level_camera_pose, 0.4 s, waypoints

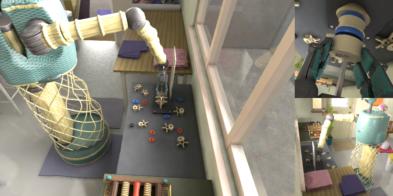R 112 1028 1034, -3 76 -65, 100 0 -5, 51. Base. Camera 1171, 0 72 69, 100 0 0
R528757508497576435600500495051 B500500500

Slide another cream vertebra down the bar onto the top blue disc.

R528759508497577436600500495046
